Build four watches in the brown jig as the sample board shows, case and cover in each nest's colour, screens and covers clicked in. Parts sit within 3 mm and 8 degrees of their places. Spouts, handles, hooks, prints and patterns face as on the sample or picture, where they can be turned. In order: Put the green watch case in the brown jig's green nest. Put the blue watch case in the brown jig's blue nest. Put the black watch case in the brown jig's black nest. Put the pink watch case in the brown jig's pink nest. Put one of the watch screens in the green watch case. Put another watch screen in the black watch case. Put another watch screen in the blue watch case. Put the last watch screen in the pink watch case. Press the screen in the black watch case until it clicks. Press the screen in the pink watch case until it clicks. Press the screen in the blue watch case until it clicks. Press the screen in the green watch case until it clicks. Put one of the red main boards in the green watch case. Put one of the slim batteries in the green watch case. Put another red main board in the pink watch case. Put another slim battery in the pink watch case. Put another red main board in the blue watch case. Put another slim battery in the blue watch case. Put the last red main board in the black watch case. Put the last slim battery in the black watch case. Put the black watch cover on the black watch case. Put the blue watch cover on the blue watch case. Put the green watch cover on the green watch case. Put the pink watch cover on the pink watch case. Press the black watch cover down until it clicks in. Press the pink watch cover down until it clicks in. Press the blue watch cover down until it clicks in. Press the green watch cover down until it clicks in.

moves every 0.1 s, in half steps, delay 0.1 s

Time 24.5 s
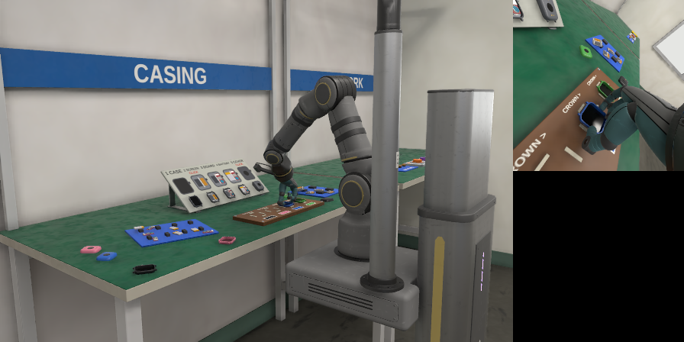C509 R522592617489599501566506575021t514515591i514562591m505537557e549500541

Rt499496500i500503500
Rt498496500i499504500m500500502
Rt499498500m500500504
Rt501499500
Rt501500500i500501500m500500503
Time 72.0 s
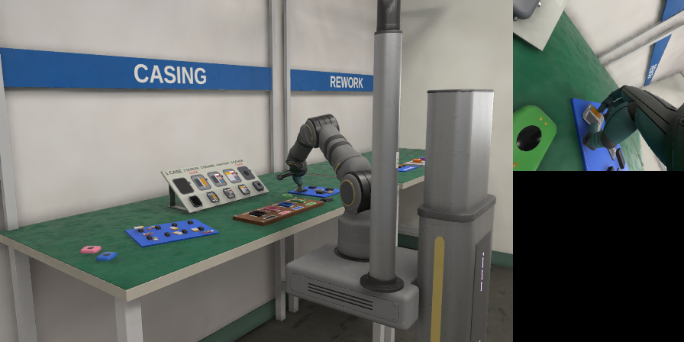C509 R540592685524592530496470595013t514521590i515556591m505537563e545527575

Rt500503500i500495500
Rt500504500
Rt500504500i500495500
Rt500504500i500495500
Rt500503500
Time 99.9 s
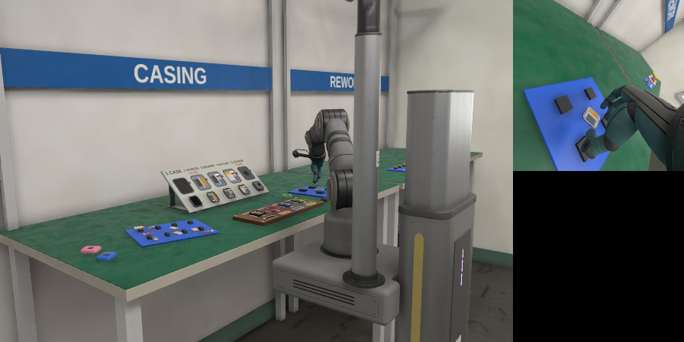C509 R556586684499600499532502595028t513511590i513567592m505536563e554524582

hold
hold
hold
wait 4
R502510500t500503500i500499499
R502522498t500502500i500497499m500500498
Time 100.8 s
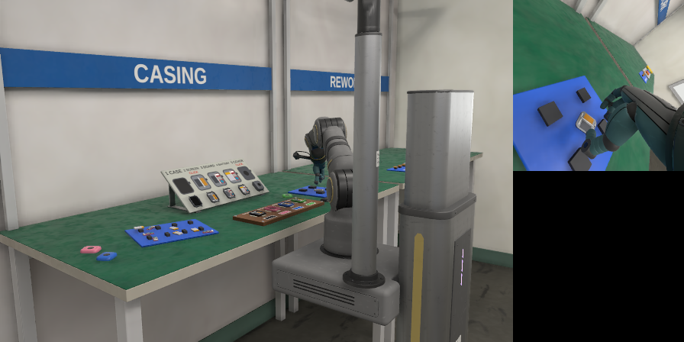C509 R559588688500600500538500592028t513511590i513567592m505536563e553529585

R502532498t500501500i500498500m500500499
R500534500i500499500
R500528500t500502500i500498500m500500499
R500522500t500501500i500499500m500500501
R500512500t500502500i500498500m500500499
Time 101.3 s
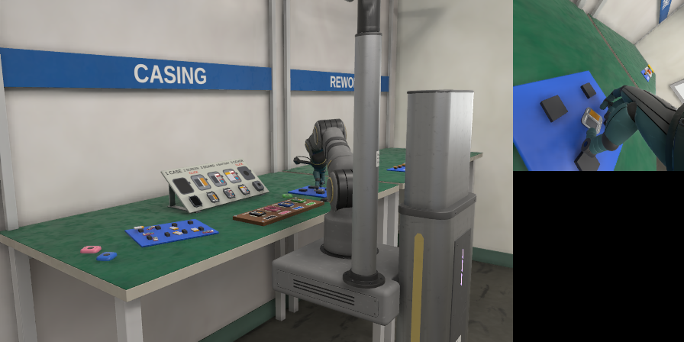C509 R559593688500600499538500592025t513513590i513565591m505537562e553530586

Ri500499500m500500501
Ri500498500
Ri500498500m500500499
Rt501500500i500501500m500500501
hold
Rt501504500i501495500m500500501
Ri500495500
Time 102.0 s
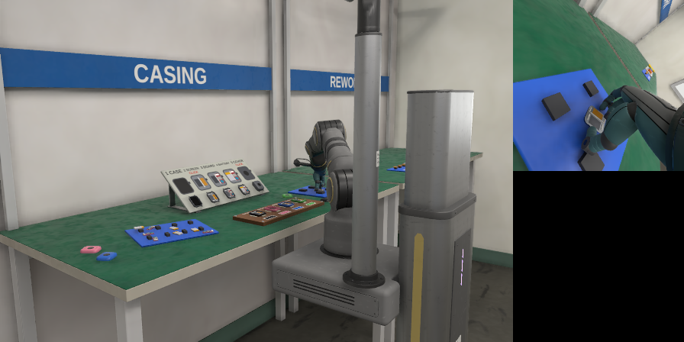C509 R559595688500600500538501592022t514515590i514563591m505536563e553531586

Rt500504500
Rt500504500i500495500
Rt499499500i500499500
Rt500500499i501498499m500500499
Ri500498499m500500497
Rt500503499i500497499
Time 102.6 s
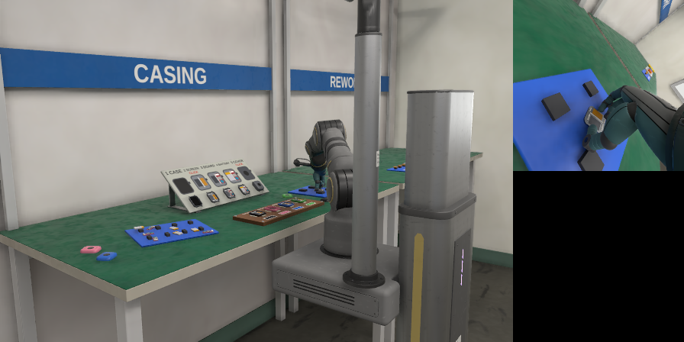C509 R559595688500600500538500592017t514517590i514558591m505537562e553531586

Rm500500497
Rt500502500m500500498
Rm500500498
hold
hold
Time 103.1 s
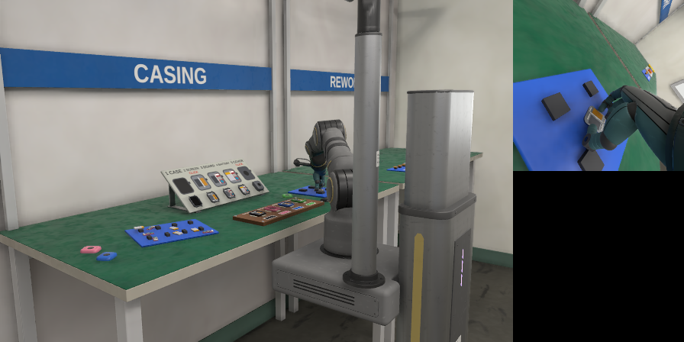C509 R559594688500600500538500592017t514518591i514558592m505537558e553531586

R500492500
R498482498
R494464492
R487450480
R474440459502504500500
R459436438500506500500e480422443
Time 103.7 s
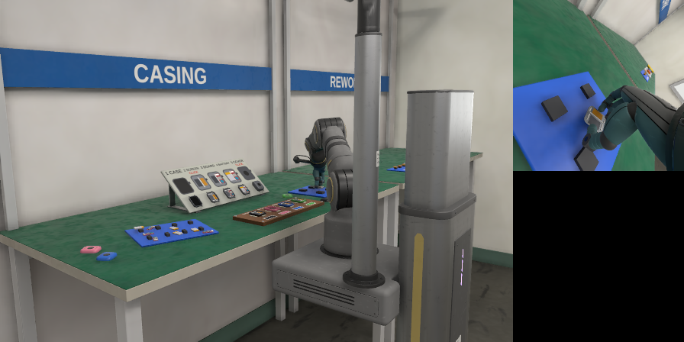C509 R558589686500600500538500592017t514518591i514558592m505537558e552526583

R442438410500510500500e471408421
R432446389500512500500e466408405
R423462373500514500500e464414395
R419478365498514500500e468426395
R416490363498516500500e476438399
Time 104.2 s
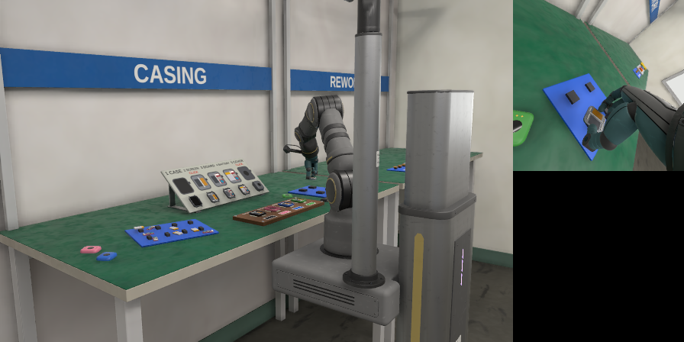C509 R546578666500600501545499589017t514518591i514558592m505537558e546508564

R414496363498516500500e486450404
R416500363498516500500
R416504363498514498500
R416512363498514498500
R414520363498514498500
